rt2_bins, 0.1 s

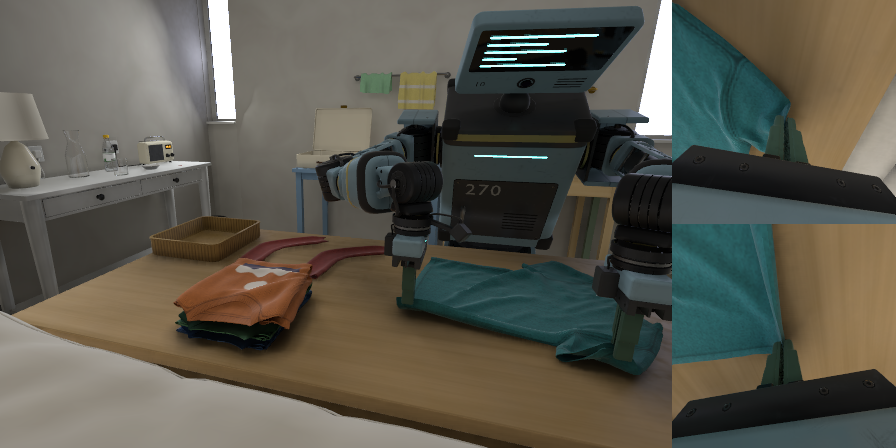R 609 -193 39, 3 0 -100, 100 -2 3, 2. L 687 114 41, 4 -1 -100, 100 -4 4, 4. Base. Camera 1252 -126 354, -92 -29 -27, -30 95 0

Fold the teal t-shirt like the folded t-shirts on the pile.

0 127 128 131 128 126 127 247 125 129 135 128 126 130 244 128 128 128
